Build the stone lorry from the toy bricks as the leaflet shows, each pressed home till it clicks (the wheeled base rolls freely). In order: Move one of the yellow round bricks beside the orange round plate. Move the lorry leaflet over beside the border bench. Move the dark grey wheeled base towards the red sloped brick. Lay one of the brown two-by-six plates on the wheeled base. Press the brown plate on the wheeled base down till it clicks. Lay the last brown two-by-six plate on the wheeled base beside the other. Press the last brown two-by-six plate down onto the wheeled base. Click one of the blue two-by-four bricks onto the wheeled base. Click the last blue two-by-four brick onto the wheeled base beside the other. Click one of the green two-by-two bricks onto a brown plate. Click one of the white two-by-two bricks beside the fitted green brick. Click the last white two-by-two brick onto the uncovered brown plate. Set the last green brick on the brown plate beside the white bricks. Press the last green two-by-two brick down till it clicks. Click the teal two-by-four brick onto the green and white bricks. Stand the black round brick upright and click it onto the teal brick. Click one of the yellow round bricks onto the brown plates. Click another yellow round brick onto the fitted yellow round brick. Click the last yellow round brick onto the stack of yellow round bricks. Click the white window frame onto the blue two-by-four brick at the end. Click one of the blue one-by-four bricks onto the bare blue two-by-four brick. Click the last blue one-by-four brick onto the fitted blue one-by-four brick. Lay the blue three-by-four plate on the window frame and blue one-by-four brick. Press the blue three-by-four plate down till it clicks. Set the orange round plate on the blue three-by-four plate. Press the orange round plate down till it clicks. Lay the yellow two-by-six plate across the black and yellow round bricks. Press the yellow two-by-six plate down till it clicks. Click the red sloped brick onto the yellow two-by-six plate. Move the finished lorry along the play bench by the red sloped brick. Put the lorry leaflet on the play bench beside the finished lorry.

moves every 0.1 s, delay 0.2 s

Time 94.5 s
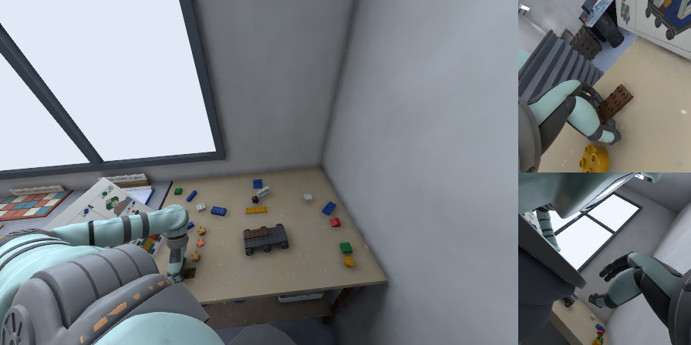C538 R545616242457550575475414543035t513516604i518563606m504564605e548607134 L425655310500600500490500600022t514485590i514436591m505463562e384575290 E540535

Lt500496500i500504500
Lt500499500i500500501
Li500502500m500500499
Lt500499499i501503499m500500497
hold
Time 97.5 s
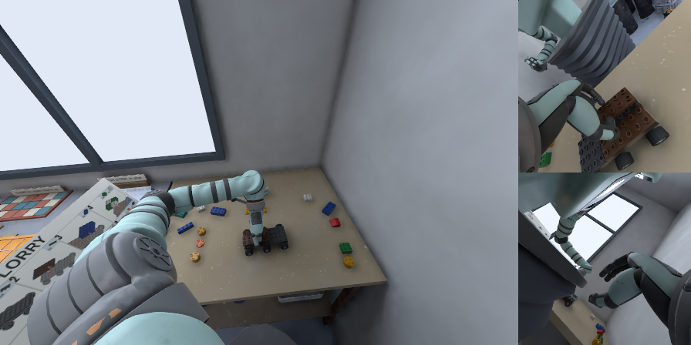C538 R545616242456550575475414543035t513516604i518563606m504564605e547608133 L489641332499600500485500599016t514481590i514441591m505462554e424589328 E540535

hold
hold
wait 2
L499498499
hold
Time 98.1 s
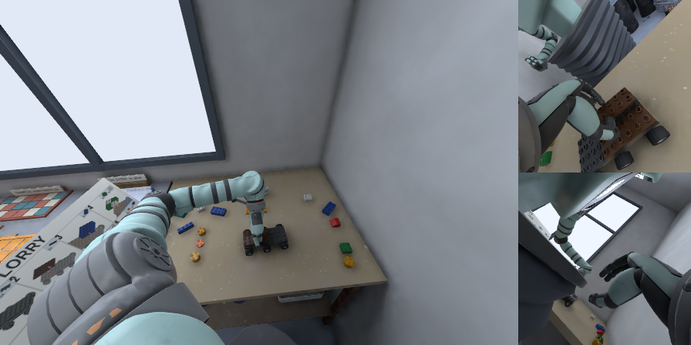C538 R545616242456550575475414543035t513516604i518563606m504564605e547608134 L490642332500600500484500599016t514481590i514441591m505462554e424589328 E540535

hold
hold
L500501499500501503500
L501502499499501507500
L502502499499500508500
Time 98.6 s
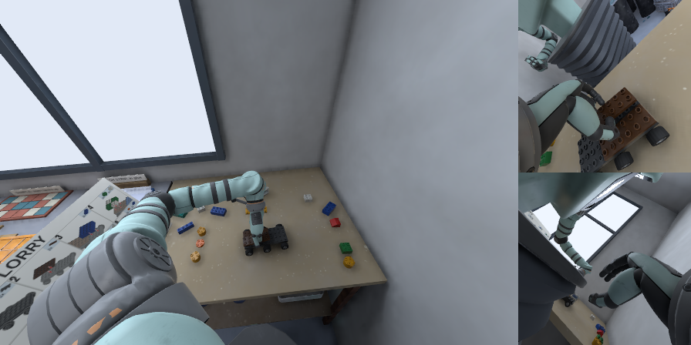C538 R545616242456550575475414543035t513516604i518563606m504564605e547608134 L490642332500600500484500599016t514481590i514441591m505462554e424589328 E540535

L502502499499500508500
hold
hold
hold
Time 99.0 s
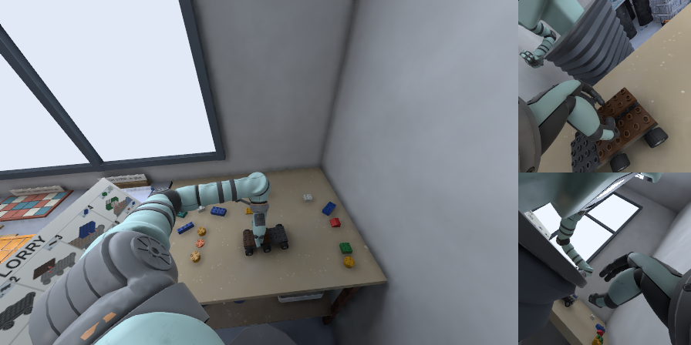C538 R545616242456550575475414543035t513516604i518563606m504564605e547608133 L490643332489599498485500599016t514481590i514441591m505462554e429589330 E540535

hold
hold
L500499499
L500500499
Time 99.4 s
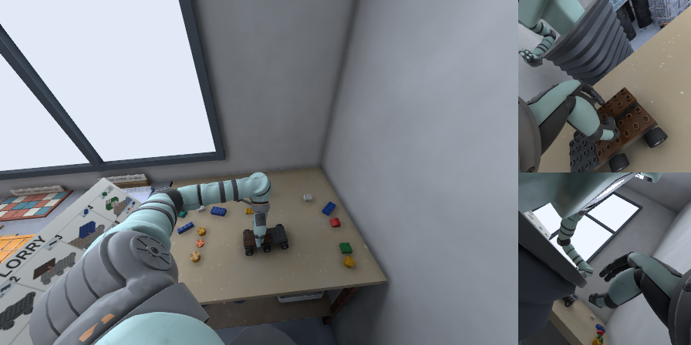C538 R545616242456550575475414543035t513516604i518563606m504564605e547608134 L490643332488599498485500599016t514481590i514441591m505462554e429588330 E540535

L500501499500500501500
L500502499
L500501500
hold
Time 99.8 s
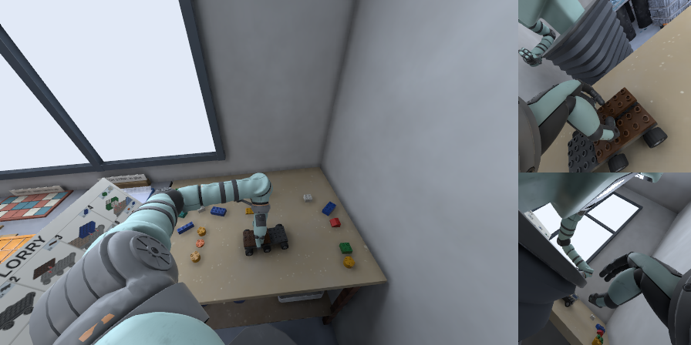C538 R545616242456550575475414543035t513516604i518563606m504564605e547608134 L490644332487599498485500599016t514481590i514441591m505462554e429589330 E540535

L500499500
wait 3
L499499500
hold
L500499499
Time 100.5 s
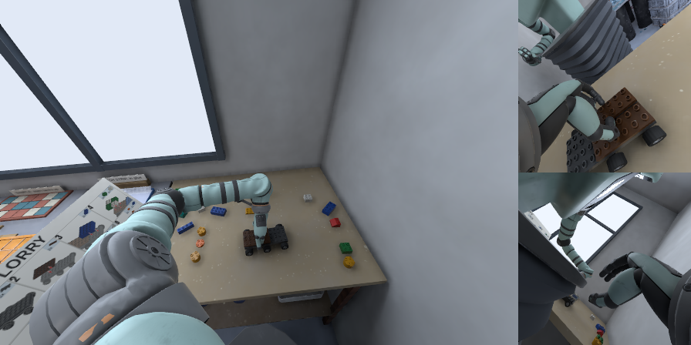C538 R545616242456550575475414543035t513516604i518563606m504564605e547608134 L490645332487599498485500599016t514481590i514441591m505462554e430589330 E540535

hold
hold
L500498498499500500500
hold
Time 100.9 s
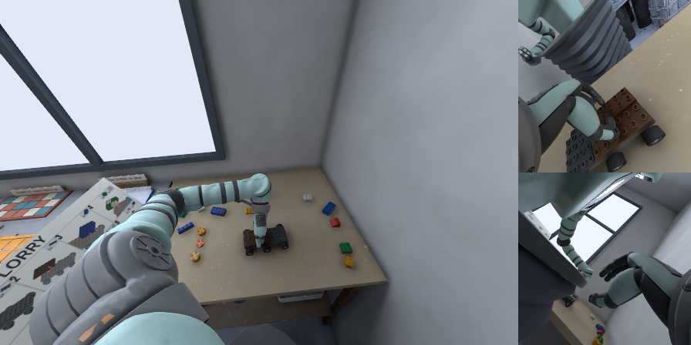C538 R545616242456550575475414543035t513516604i518563606m504564605e547608134 L490645333487599498485500599016t514481590i514441591m505462554e430589330 E540535

L500498499
L500498499
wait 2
L500498500
hold
L500499500
hold
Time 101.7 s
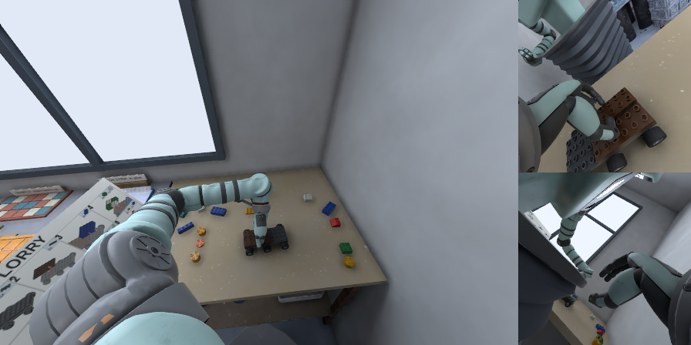C538 R545616242456550575475414543035t513516604i518563606m504564605e547608134 L490645332487599497485501599016t514481590i514441591m505462554e430589330 E540535

hold
L499500499
hold
hold
hold
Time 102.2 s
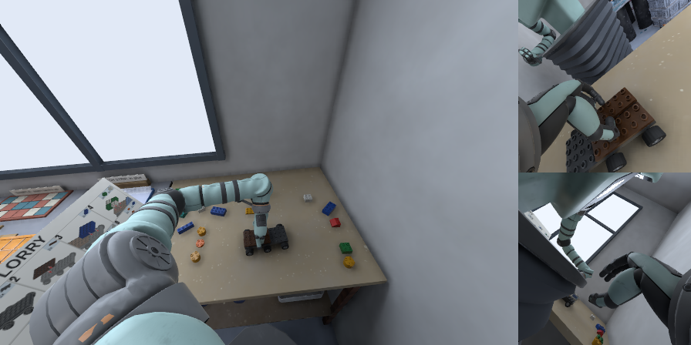C538 R545616242456550575475414543035t513516604i518563606m504564605e547608134 L490645332487599497485501599016t514481590i514441591m505462554e430589330 E540535

Lt501498500
L500498500t500499500i500501500
Lt500501500i500499500
Li500498500
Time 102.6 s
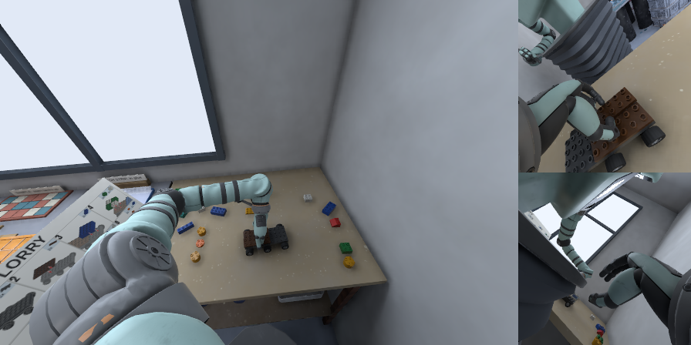C538 R545616242456550575475414543035t513516604i518563606m504564605e547608134 L490645332487599497485501599016t514481590i514441591m505462554e430589330 E540535

Lt500503500i500497500
Lm500501503
Lt499502500m500500505
Lm500500505
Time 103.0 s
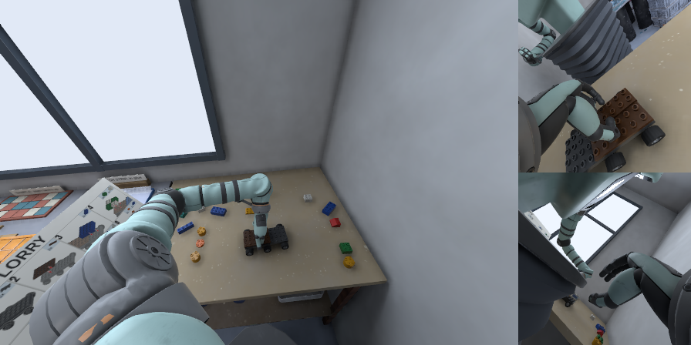C538 R545616242456550575475414543035t513516604i518563606m504564605e547608133 L490645333487599497485501599018t514482591i514439592m505462554e430589330 E540535

Lm500500504
hold
hold
hold
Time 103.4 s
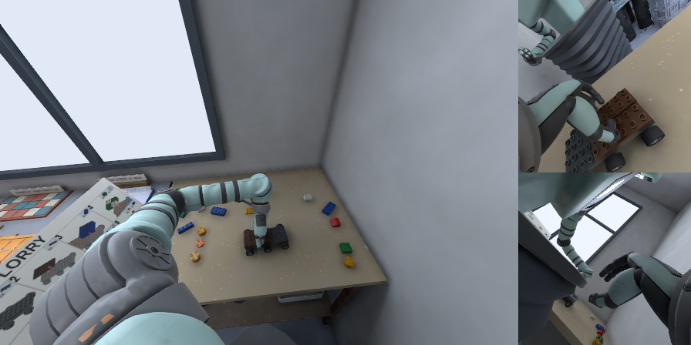C538 R545616242456550575475414543035t513516604i518563606m504564605e547608134 L490645333487599497485501599021t513484591i514438592m505463559e430589330 E540535

L500498499
L501494500500500499500
L503490500500500498500m500500501
L510487501501500495500
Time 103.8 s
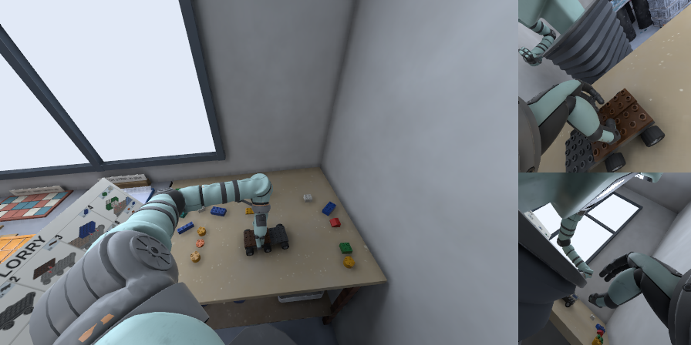C538 R545616242456550575475414543035t513516604i518563606m504564605e547608134 L490645333487599497485501599020t513484590i514438592m505463560e430589330 E540535

L517487503502500492500m500500501
L516489503502499492500m500500501
L511492502502499494500
L505495501
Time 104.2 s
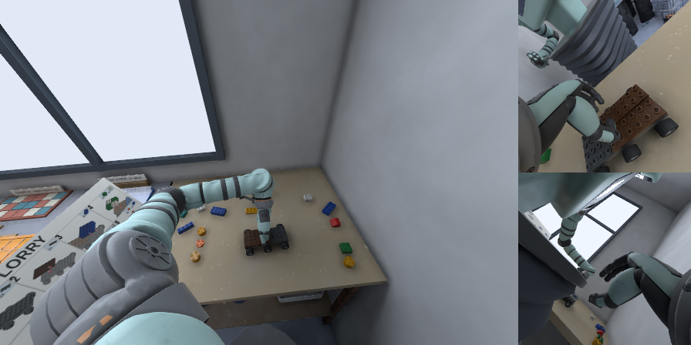C538 R545616242456550575475414543035t513516604i518563606m504564605e547608134 L495641334494600498485501599020t513484590i514438592m505463561e431588331 E540535

hold
hold
Li500499500
Lt511494502i500493502m500501505
Lt531479501i500473506m499491527
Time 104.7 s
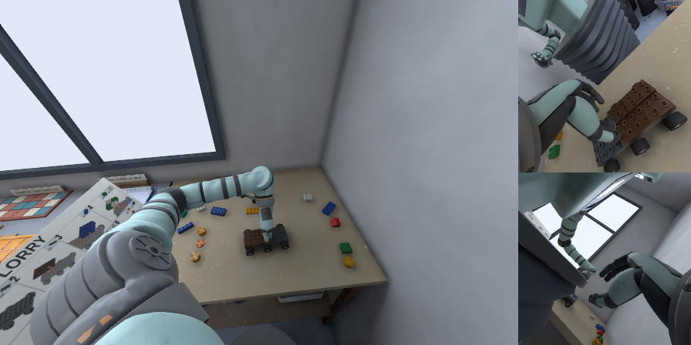C538 R545616242456550575475414543035t513516604i518563606m504564605e547608134 L498639335500600500484500599020t513484590i514438592m505463562e431589331 E540535

Lt541462492i504454498m498455543
Lt533449478i505453488m499418524
Lt508447470i507472487m500418496
Lt496463475i506487490
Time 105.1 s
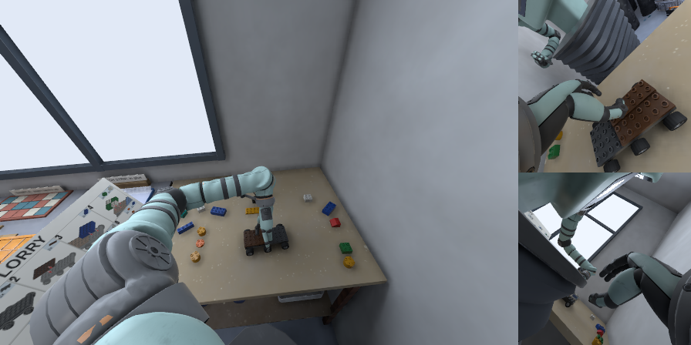C538 R545616242456550575475414543035t513516604i518563606m504564605e547608134 L498639335500600500484500599025t550460590i515402596m503441601e431589331 E540535

Lt487480487i504496497m500488492
Lt491496500i499507507m500505504
Lt494510508i493532521m499538517
Lt491523512i492559523m500573500
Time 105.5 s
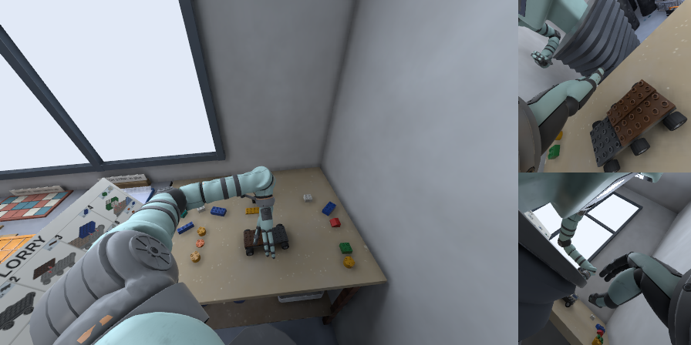C538 R545616242456550575475414543035t513516604i518563606m504564605e547608134 L498639335500600500484500599023t552415562i522382584m504376590e431589331 E540535

Lt483533508i496568512m502576470
Lt473538497m502549461
Lt479528494i501524497
Lt487516496i500508498
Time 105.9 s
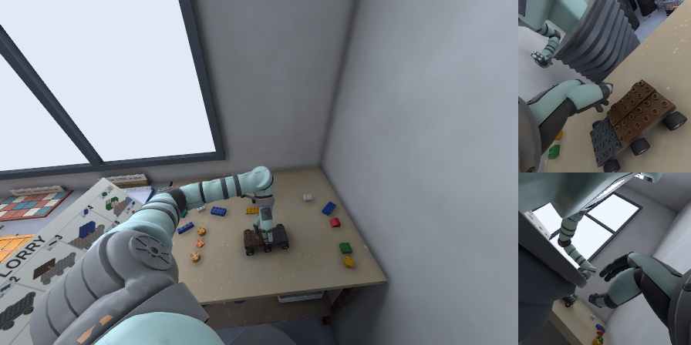C538 R545616242456550575475414543035t513516604i518563606m504564605e547608134 L498639335500600500484500599000t540434574i514434608m503447594e431589331 E540535

Lt494506498i500503499m500501495
Lt497501499m500500496
L497498498t499501499
L493497497t499501499m500500498
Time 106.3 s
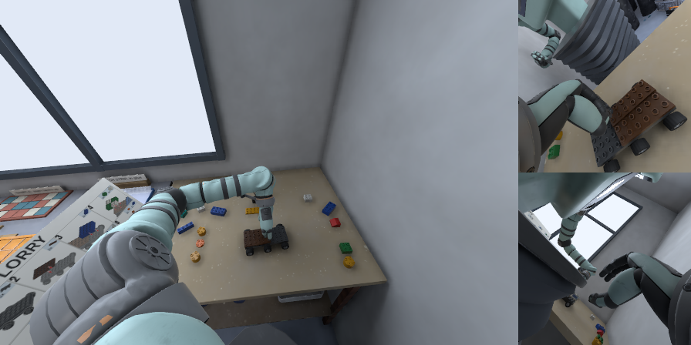C538 R545616242456550575475414543035t513516604i518563606m504564605e547608134 L498639335500600500484500599000t519461569i514459605m505464565e431589331 E540535

L486497497
L482498496t499501500
L485499496
L490499497
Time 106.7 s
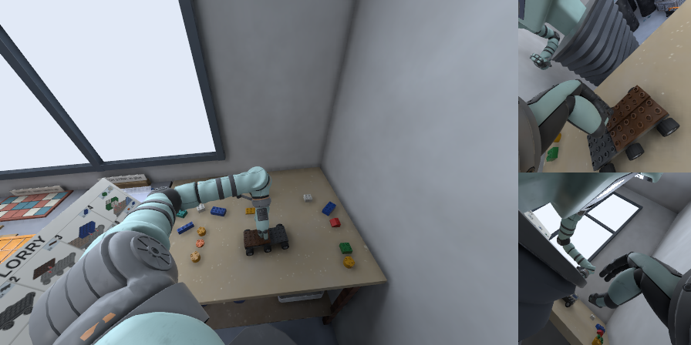C538 R545616242456550575475414543035t513516604i518563606m504564605e547608134 L493638334500600500484500599000t518462567i514460605m505464562e428588330 E540535

L495498498
hold
hold
hold
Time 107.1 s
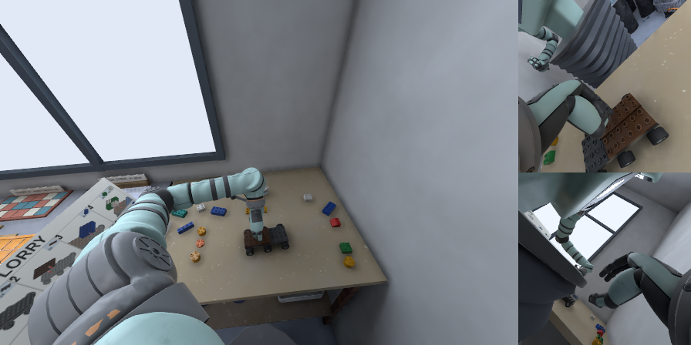C538 R545616242456550575475414543035t513516604i518563606m504564605e547608134 L490638333500600500484500599000t518463568i514460605m505464562e424587329 E540535

Lt500500506i499493502
Lt498507525i498477504
Lt496528536i498464502
Lt496543528i500460497
Lt497539513i500472496
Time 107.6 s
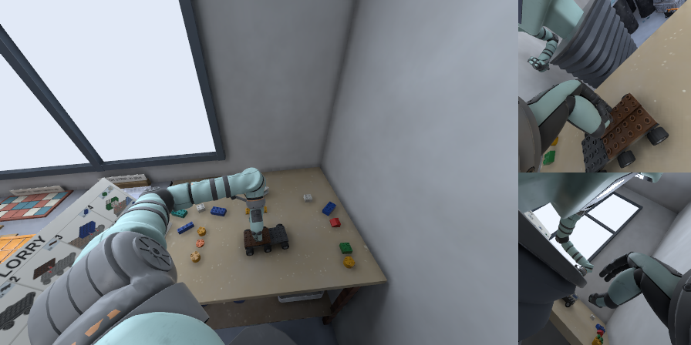C538 R545616242456550575475414543035t513516604i518563606m504564605e547608134 L490639333500600500484500599000t517465583i513446608m505464562e424587329 E540535

Lt498525501i500484496
Lt499512499
hold
hold
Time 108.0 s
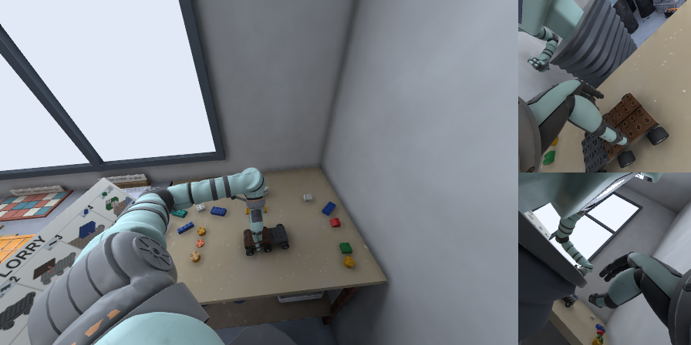C538 R545616242456550575475414543035t513516604i518563606m504564605e547608134 L490639333500600500484500599056t513507604i513414605m505464562e424587329 E540535

L500499500t500494501i500505500
Lt500490499i500510494
Lt500488495i500511491
L500499499t500489491i500508488
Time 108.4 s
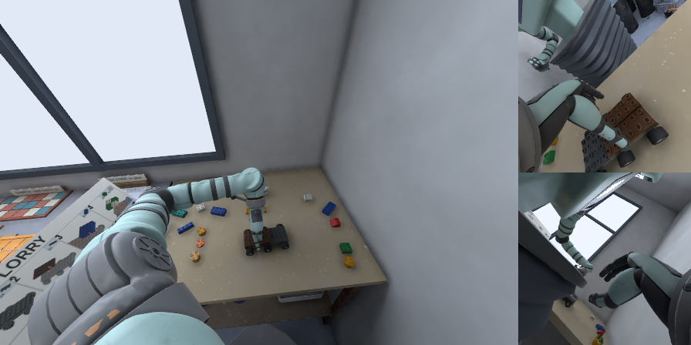C538 R545616242456550575475414543035t513516604i518563606m504564605e547608134 L490639333500600500484500599055t512508604i513417606m505464562e424587329 E540535

L500502499t500492493i500508489
L500506499i501509494
L500510499i500504497
L500511499t501502489i501503499
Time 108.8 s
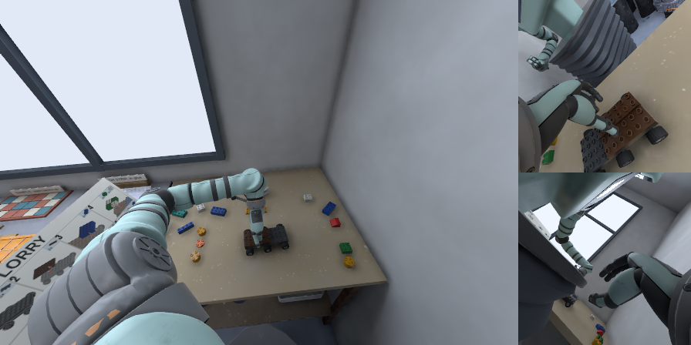C538 R545616242456550575475414543035t513516604i518563606m504564605e547608134 L490639333500600500484500599030t506489604i513429594m505463562e424587329 E540535

L499510500t501493493i500502500
L500507499t500499501i500503500
L500503499t500494501i501509498m500500498
Lt500499499i501503499m501500500
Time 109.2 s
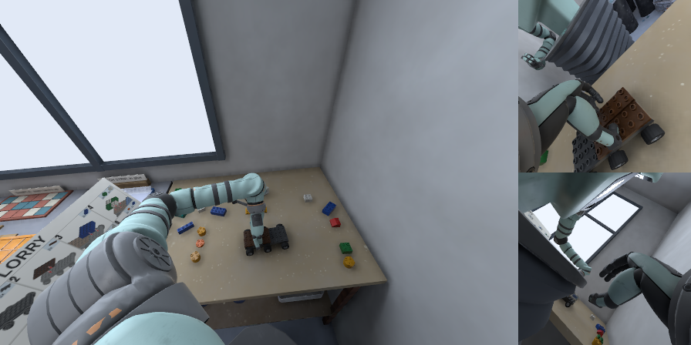C538 R545616242456550575475414543035t513516604i518563606m504564605e547608133 L490645333500600500484500599027t513489592i513436591m505464562e425590327 E540535

Lt500491496i501508498m500500498
Lt501490496i501506498m500500497
Lt501498498i499494502m500500501
Li500498502
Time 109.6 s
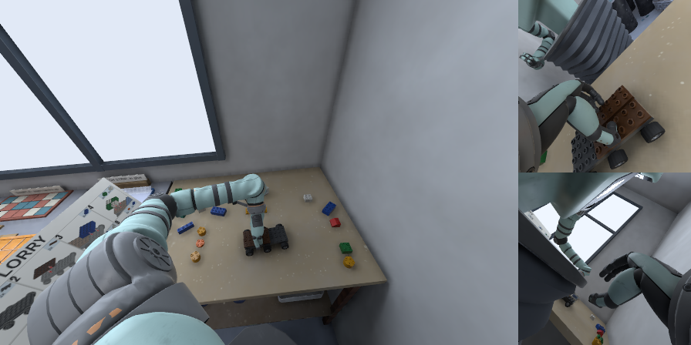C538 R545616242456550575475414543035t513516604i518563606m504564605e547608134 L490646333500600500484500599021t513487592i515443589m505463561e425591327 E540535

Lt501497499i500501502m500500501
Li500504500m500500497
Lm500500497
Lt500495498i500504499m500500497
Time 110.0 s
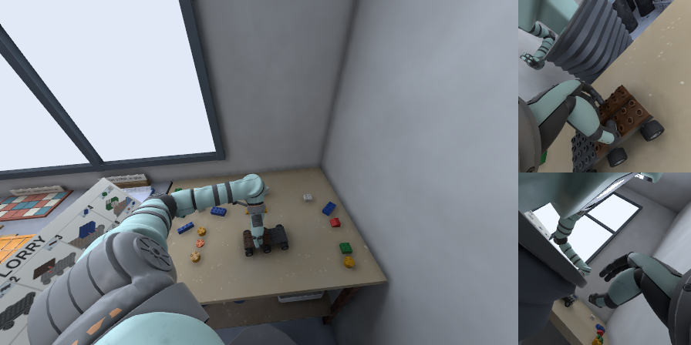C538 R545616242456550575475414543035t513516604i518563606m504564605e547608134 L490646333500600500484500599021t513486591i514441590m505464562e425591327 E540535

Lm500500497
Li501504500
Lm500500497
hold
